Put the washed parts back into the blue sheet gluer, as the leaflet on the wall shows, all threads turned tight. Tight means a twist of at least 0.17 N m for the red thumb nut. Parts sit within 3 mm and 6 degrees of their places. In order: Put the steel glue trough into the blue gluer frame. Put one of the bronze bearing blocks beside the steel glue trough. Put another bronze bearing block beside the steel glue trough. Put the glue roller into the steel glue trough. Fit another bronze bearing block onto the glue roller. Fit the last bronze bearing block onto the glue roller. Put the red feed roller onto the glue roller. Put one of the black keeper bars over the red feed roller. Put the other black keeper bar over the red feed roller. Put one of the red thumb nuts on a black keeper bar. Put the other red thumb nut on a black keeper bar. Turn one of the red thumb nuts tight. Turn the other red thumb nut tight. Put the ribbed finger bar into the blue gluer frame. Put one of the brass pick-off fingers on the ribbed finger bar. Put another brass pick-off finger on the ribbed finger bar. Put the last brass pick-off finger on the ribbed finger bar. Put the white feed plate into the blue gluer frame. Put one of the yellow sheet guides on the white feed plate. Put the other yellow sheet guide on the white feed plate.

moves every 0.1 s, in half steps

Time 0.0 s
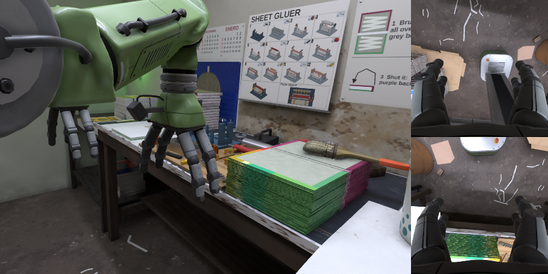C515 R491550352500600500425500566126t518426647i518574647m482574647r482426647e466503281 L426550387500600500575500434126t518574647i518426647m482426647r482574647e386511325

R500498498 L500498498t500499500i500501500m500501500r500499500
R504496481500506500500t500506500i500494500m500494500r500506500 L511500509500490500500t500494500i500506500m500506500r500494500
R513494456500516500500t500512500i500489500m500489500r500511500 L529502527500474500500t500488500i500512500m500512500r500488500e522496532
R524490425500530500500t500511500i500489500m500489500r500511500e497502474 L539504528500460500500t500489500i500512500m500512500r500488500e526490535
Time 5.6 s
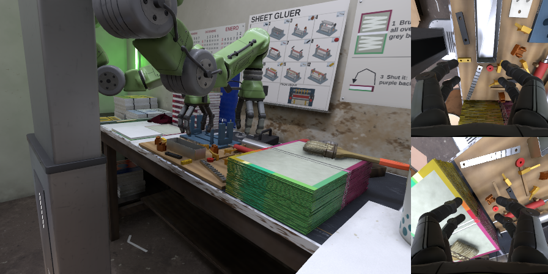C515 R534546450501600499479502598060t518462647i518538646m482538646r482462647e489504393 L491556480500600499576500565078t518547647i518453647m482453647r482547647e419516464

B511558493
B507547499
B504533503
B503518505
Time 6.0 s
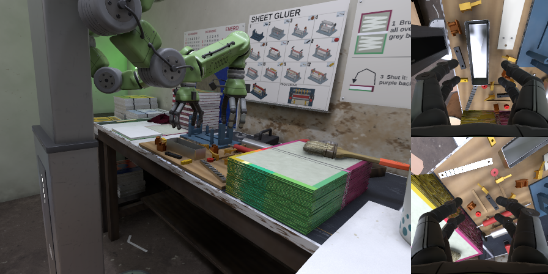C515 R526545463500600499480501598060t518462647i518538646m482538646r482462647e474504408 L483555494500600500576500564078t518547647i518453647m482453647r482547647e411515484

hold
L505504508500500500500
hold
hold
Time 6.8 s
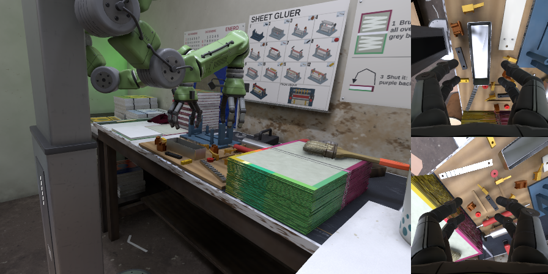C515 R525545463500600500479500598060t518462647i518538646m482538646r482462647e474504410 L482555494500600500576500565078t518547647i518453647m482453647r482547647e411515485

hold
hold
hold
L506514501500492500500
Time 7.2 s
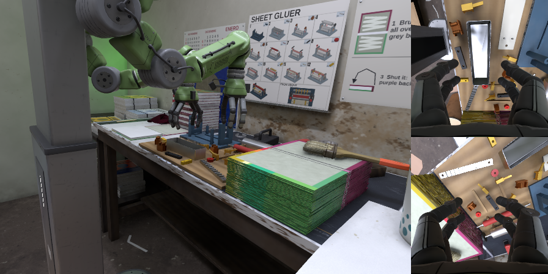C515 R526545463500600500480500598060t518462647i518538646m482538646r482462647e475504411 L483555494500600500576500565078t518547647i518453647m482453647r482547647e411515485

L508530499500486500500
L508550499
L506564499
L504560500
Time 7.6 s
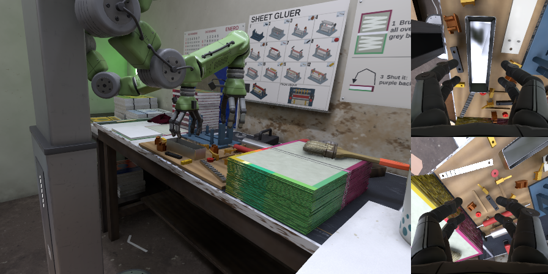C515 R526545463500600500480500598060t518462647i518538646m482538646r482462647e475504411 L484566494500600500572500569078t518547647i518453647m482453647r482547647e411520485

L504544502
L502524502
L502510500
hold
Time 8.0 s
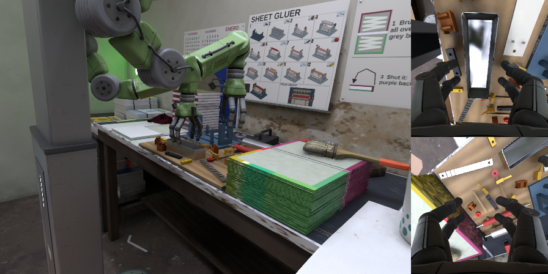C515 R526545463500600500480500598060t518462647i518538646m482538646r482462647e475504411 L484570494500600500572500569078t518547647i518453647m482453647r482547647e410523485

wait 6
L504502500
hold
hold
hold
L500514500500498502500t500495500i500504500m500504500r500496500
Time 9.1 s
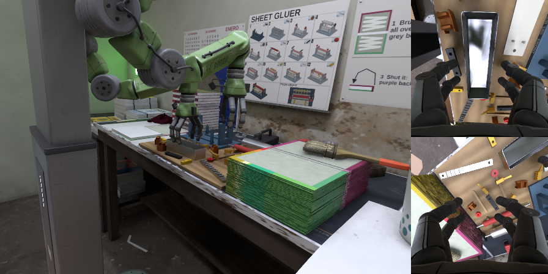C515 R526545463500600500480500598060t518462647i518538646m482538646r482462647e475504411 L484570494500600500572500569078t518547647i518453647m482453647r482547647e410523485

L498528502
L500534502i500504500m500504500r500496500
L502528500t500496500i500505500m500505500r500495500
L504516498t500496500i500505500m500505500r500495500
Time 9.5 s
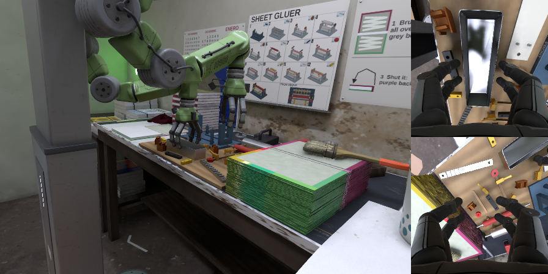C515 R526545463500600500480500598060t518462647i518538646m482538646r482462647e475504411 L484576494499600500571500570068t518542647i518458647m482458647r482542647e409524485

Lt500496500i500505500m500505500r500495500
Lt500495500i500505500m500505500r500495500
L502502500t500495500i500505500m500505500r500495500
Lt500495500i500505500m500505500r500495500
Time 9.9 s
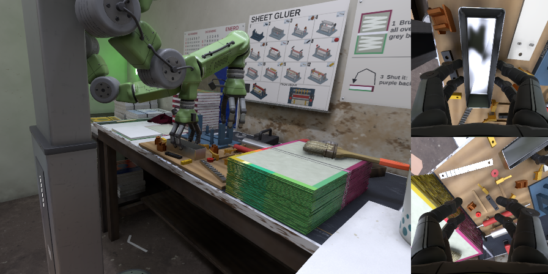C515 R526545463500600500480500598060t518462647i518538646m482538646r482462647e475504411 L484576494500600500571500570057t518536647i518463647m482463647r482537647e409524484

Lt500499500i500505500m500505500r500495500
Lt500497499i500504499m500504499r500496499
Lt500491498i500512498m500512498r500488498
Lt500485496i500519495m500520495r500480495
Lt500484497i500522495m500522495r500478495
R506504499500504500500t500503500i500497500m500497500r500503500 L502498502t500485497r500479495
R516520498500518500500t500508500i500492500m500492500r500509500 L502486500
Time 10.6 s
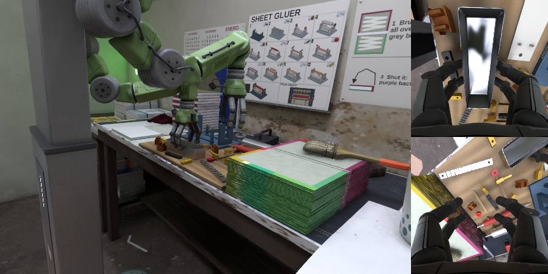C515 R526546463500600500482500598058t518463647i518537647m482537647r482464647e475504411 L483576494499600500571500570053t518534646i518466647m482465647r482534647e409524484

R528540499500538500500t500512500i500488500m500488500r500512500 L504470502
R544564495500564500500t500504499i500495499m500495499r500506499 L511448511
R555582492500584500500t500515496i500478494m500478494r500522494 L517430528
R561588491500592500500t500504500i500497500m500497500r500503500 L531422557
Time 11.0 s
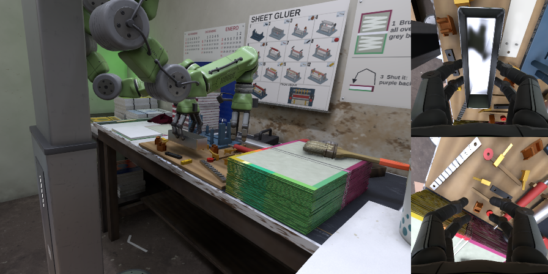C515 R535559462500600499529501596029t518476645i518521644m482521644r482480644e478513413 L485565498500600500571500570052t518534646i518466647m482465647r482534647e412522485

R557584492502586500500t500508499i500489498m500489498r500511498 L541424582500502502500
R542568493502560498500t500497502i500506503m500506503r500493503 L549428593500504502500
R522550498502530498500 L549428595500504500500
R508528499500510498500 L547428595
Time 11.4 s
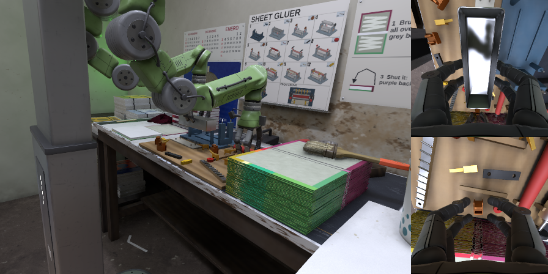C515 R542572461500600500561500579031t518476646i518524646m482524646r482477647e482521415 L494550517499600499573501568052t518534646i518466647m482465647r482534647e425513490

Rr500497500 L545430596500502500500
R502502498500500500500t500499500e498502498 L545446594502502500500e555434544
Re498504500 L545466594502502498500e550446547
L545484594502502498500
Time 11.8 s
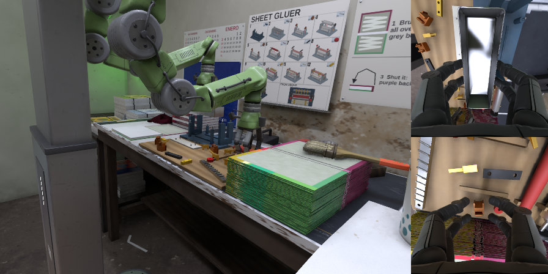C515 R542572460500600500561500579034t518475646i518525647m482525647r482475646e481522415 L503541536500600499574501567052t518534646i518466647m482465647r482534647e438500499

R502502500 L544498590502504498500
L534518567
L520540538
L510560513
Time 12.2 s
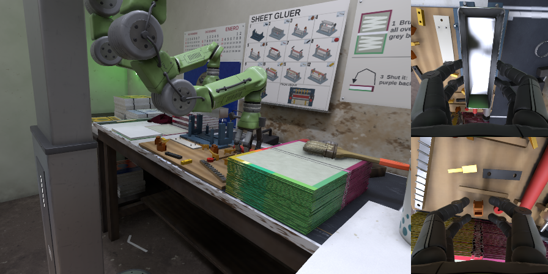C515 R542572461500600500561500579034t518475646i518525647m482525647r482475646e481522415 L508546549500600499575501566052t518534646i518466647m482465647r482534647e446499508

L504568500
L502574496
L502574496500500500500
L504574500
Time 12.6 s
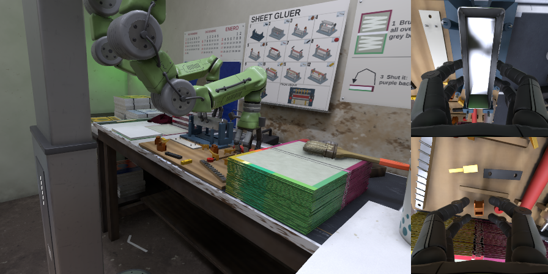C515 R541572460500600500561500579034t518475646i518525647m482525647r482475646e481522415 L508560548500600499575501566052t518534646i518466647m482465647r482534647e445506507

L504568500
L502552500
L502532498
L502512498
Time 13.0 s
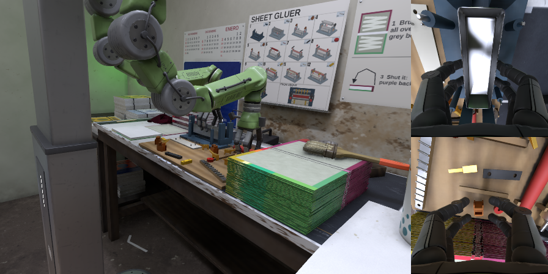C515 R542572461500600500561500579034t518475646i518525647m482525647r482475646e481522415 L508570548500600499575501566052t518534646i518466647m482465647r482534647e444510507

L502504498
hold
hold
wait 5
R504504500
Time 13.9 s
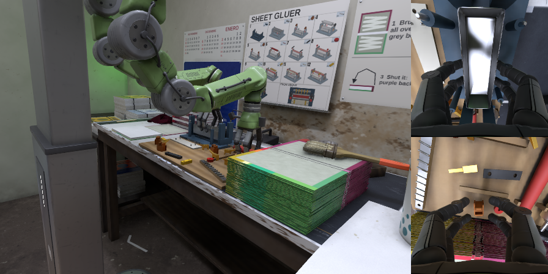C515 R542572461500600500561500579034t518475646i518525647m482525647r482475646e481522415 L508570548500600499575500566052t518534646i518466647m482465647r482534647e444511507

hold
hold
hold
L502506500
L502512500500498498500
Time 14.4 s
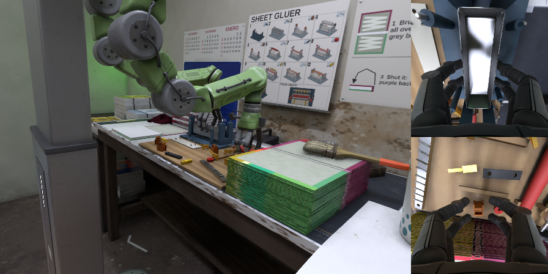C515 R542572461500600500561500579034t518475646i518525647m482525647r482475646e481522415 L508570548500600499575500566052t518534646i518466647m482465647r482534647e444511507

L502516500
L502516500
L502512500
hold
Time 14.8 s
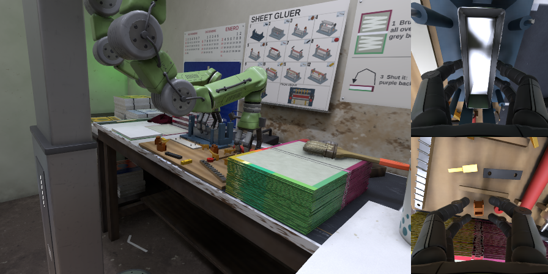C515 R542572460500600500561500579034t518475646i518525647m482525647r482475646e481522415 L508573548501600499575500567052t518534646i518466646m482465647r482534647e444512506

hold
hold
R502516498500502500500 Lt500493499i500511498m500511498r500490498
R500530498502504500500 Lt500499500i500501500m500501500r500499500
R500536498502504500500 Lt500501500i500499500m500499500r500501500
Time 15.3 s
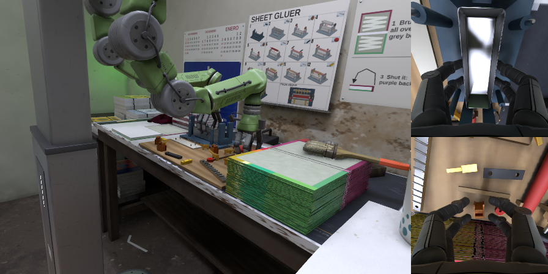C515 R542575460500600500562500578034t518475646i518525647m482525647r482475646e481523415 L508573548501600499575500567054t518535647i518465647m482465647r482535647e444512506

R500530500 Lt500501500i500498500m500498500r500501500
R502520500 Lt500502500i500498500m500498500r500502500
L502502500t500503500i500498500m500498500r500503500
Lt500506500i500495500m500495500r500506500
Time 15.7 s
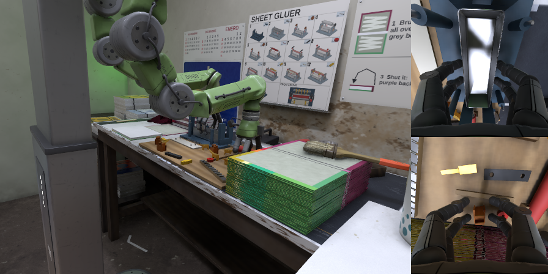C515 R541579460500600500563500578034t518475646i518525647m482525647r482475646e480524415 L508573548501600499575500567059t518537647i518462647m482462647r482537647e444512507

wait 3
L502502500
hold
hold
Rm500491501r500509502
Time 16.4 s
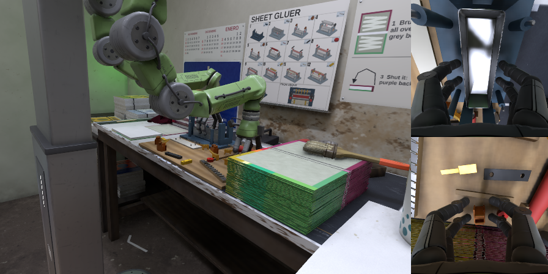C515 R541579460500600501563500578034t518475646i518525647m482525647r482475646e480524414 L508573548501600499575500567068t518542647i518458647m482458647r482542647e444512507

hold
Rm500490501r500510501
Rm500488499r500512498
Rm500487498r500514497
